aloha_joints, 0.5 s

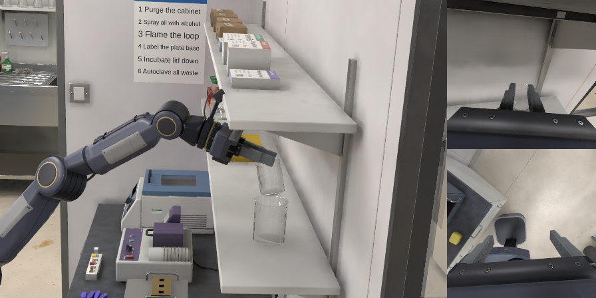R joints -15 11 3 83 -20 93 18, 421 -201 1239, 0 0 -100, 0 -100 0, 110. L joints 17 30 12 21 -41 50 8, 639 582 1489, 80 53 -30, 55 -83 0, 23. Torso joints 580. Camera 1479 -525 1904, -63 72 -28, 74 67 4
[0.305, 0.525, 0.214, 0.367, -0.718, 0.877, 0.147, 0.21, -0.259, 0.192, 0.059, 1.443, -0.344, 1.618, 0.320, 1.00, 0.580]

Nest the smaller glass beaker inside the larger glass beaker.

[0.319, 0.558, 0.222, 0.329, -0.696, 0.932, 0.122, 0.22, -0.259, 0.192, 0.059, 1.443, -0.344, 1.618, 0.320, 1.00, 0.580]
